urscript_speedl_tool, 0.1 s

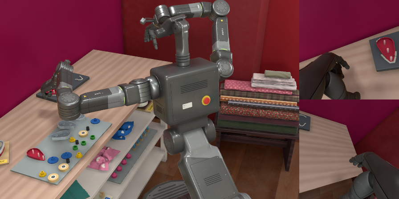R -4 843 2031, 0 100 0, -44 0 90, 96, tips 15 -12 123, 21 106 124, 4 106 125, -13 107 122, -28 104 102. L -526 1042 1797, 2 99 16, 99 0 -12, 43, tips 15 -7 124, 15 -86 125, 6 -43 74, -10 -40 66, -21 -39 59. Base. Camera 1941, -1 51 86, 100 1 0

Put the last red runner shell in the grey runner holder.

speedl(in_tool([0.000, 0.000, 0.000, 0.00, 0.00, 0.00]), a=5) # right
rq_move(0) # right
set_thumb([0.000, 0.000, 0.000]) # right
set_index([0.000, 0.000, 0.000]) # right
set_middle([0.000, 0.000, 0.000]) # right
set_ring([0.000, 0.000, 0.000]) # right
set_little([0.000, 0.000, 0.000]) # right
speedl(in_tool([-0.144, 0.036, -0.023, -0.09, -0.13, 0.70]), a=5) # left
rq_move(140) # left
set_thumb([0.000, 0.000, 0.000]) # left
set_index([0.000, 0.000, 0.000]) # left
set_middle([0.000, 0.000, 0.000]) # left
set_ring([0.000, 0.000, 0.000]) # left
set_little([0.000, 0.000, 0.000]) # left
set_base([0.000, 0.000, 0.00])
